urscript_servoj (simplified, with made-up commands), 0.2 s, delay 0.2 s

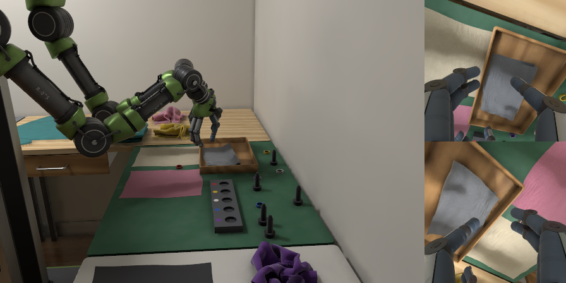R joints -24 28 92 11 -82 164, 614 42 101, 0 0 -100, -74 -67 0, 47, tips 0 -33 146, 12 31 147, -12 31 147. L joints -5 20 105 -11 -87 -166, 615 192 101, 0 0 -100, 98 20 0, 46, tips 0 32 145, 12 -31 146, -12 -31 147. Torso joints 554. Base. Camera 589 -1149 509, 4 94 -33, 100 -5 -2
right: servoj([-0.4237, 0.4933, 1.6115, 0.1993, -1.4348, 2.8663])
right: rq_move(159)
right: set_thumb([0.000, -0.033, 0.146])
right: set_index([0.012, 0.031, 0.147])
right: set_middle([-0.012, 0.031, 0.147])
left: servoj([-0.0929, 0.3500, 1.8412, -0.1898, -1.5121, -2.8997])
left: rq_move(162)
left: set_thumb([0.000, 0.032, 0.145])
left: set_index([0.012, -0.031, 0.146])
left: set_middle([-0.012, -0.031, 0.147])
set_torso([0.554])
set_base([0.000, 0.000, 0.0000])

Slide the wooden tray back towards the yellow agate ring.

right: servoj([-0.4298, 0.4645, 1.6272, 0.1959, -1.4209, 2.8688])
right: rq_move(136)
right: set_thumb([0.000, -0.038, 0.146])
right: set_index([0.012, 0.037, 0.147])
right: set_middle([-0.012, 0.038, 0.147])
left: servoj([-0.0939, 0.3340, 1.8321, -0.1908, -1.4874, -2.8941])
left: rq_move(136)
left: set_thumb([0.000, 0.038, 0.145])
left: set_index([0.012, -0.038, 0.146])
left: set_middle([-0.012, -0.038, 0.147])
set_base([0.000, 0.000, 0.0002])
